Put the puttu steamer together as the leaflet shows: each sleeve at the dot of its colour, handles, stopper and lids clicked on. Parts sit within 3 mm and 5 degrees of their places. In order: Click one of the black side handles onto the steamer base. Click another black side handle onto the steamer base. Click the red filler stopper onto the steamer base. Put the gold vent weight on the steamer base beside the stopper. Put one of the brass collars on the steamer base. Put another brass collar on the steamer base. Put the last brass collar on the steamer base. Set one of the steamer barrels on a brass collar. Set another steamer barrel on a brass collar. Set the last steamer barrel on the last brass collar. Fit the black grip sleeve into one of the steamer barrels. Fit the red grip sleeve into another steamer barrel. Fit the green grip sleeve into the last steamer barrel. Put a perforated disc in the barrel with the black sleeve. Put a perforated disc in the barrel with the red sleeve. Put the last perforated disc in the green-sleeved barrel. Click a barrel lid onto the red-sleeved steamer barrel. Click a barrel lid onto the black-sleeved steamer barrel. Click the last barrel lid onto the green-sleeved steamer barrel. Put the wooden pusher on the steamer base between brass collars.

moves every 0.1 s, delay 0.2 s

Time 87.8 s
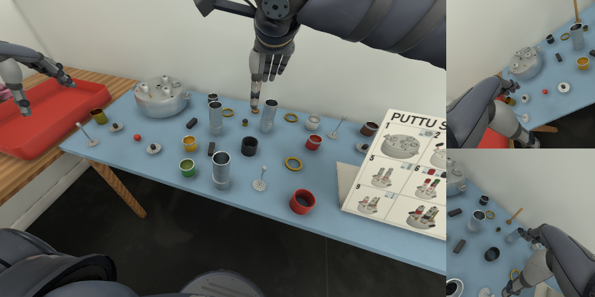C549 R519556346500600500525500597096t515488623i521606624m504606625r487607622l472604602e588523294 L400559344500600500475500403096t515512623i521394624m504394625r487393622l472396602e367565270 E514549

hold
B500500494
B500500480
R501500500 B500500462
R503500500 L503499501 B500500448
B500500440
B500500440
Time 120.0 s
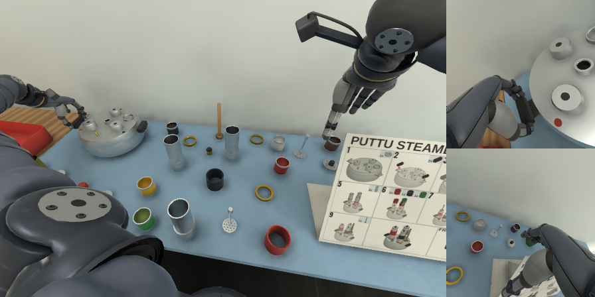C545 R558557331500600500557500582096t515488623i521606624m504606625r487607622l472604602e604524258 L351611403500600501491501400052t515486625i524420626m506419626r490457556l478458551e386548312 E535545

L500510500
L500512500
L500514500
L499502501500500500500
L499502501499500500500
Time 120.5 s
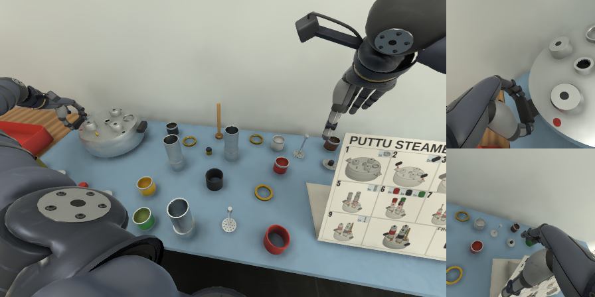C545 R558557332500600500557500582096t515488623i521606624m504606625r487607622l472604602e603524259 L350612403500600502491502400052t515486624i524419626m506419626r490457556l478458551e386549313 E535545

hold
hold
hold
hold
L500503500
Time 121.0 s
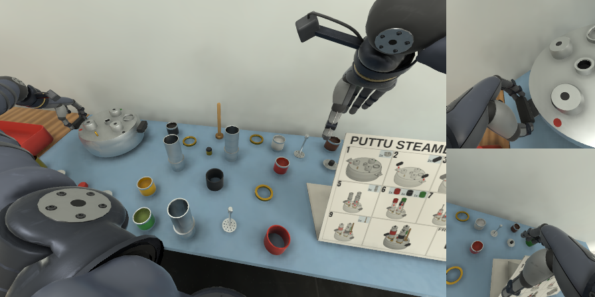C545 R558557332500600500557500582096t515488623i521606624m504606625r487607622l472604602e604524258 L351612403500600501492501400052t515486624i524419626m506419626r490457556l478458551e386549313 E535545

L500500500500501500500
L500497500
hold
hold
hold
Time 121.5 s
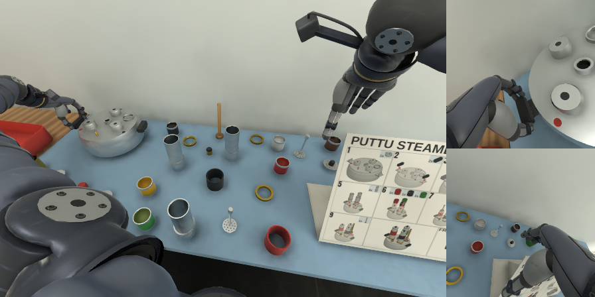C545 R558557331500600500557500582096t515488623i521606624m504606625r487607622l472604602e604524258 L351612402500600501491501400052t515486624i524419626m506419626r490457556l478458551e387548312 E535545

Lt501481497i499510499m500510498
Lt500501500i500501500m500501500
Lt500501500i500498500m500499500
Lt500502500i500497500m500497500
Lt500502500i500496500m500496500
Lt500508500i500493500m500493500r500501502l500501501
Lr500502506l501503503
Lt500505500i500498500m500497500r500501504l501502505
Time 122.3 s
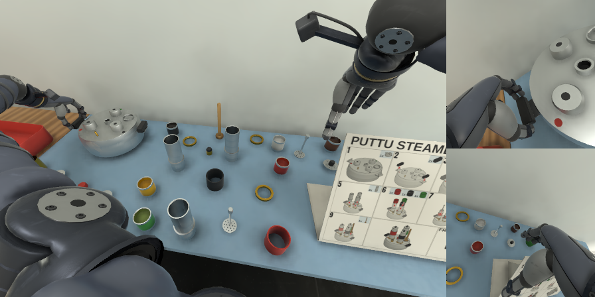C545 R558557331500600500557500582096t515488623i521606624m504606625r487607622l472604602e604524258 L351611403500600501491501400058t515489625i524416626m506416626r490457556l478458551e386548312 E535545

Lt500501500r500503504l500501503
Lt500499500m500501500r500501505l500500502
L501493500m500501500l500500502
L500483500m500501500
L503474493500501500500m500500499r500500502l500500502
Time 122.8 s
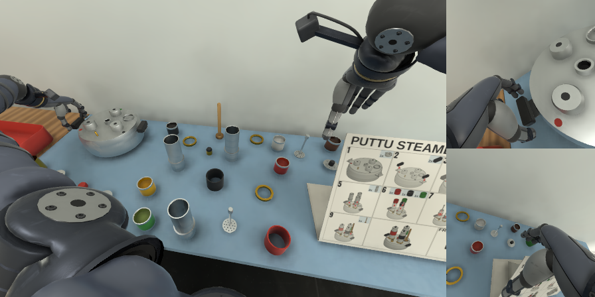C545 R558557331500600500557500582096t515488623i521606624m504606625r487607622l472604602e604524258 L351611403500600501491501400070t515496625i524412626m506411626r490461562l478461555e386548312 E535545

L509469482499504500500r500500501l500500502
L514472470500507500500
L519484460500509500500l501500502e485475452
L522495453500510500500
L523502452499511499500
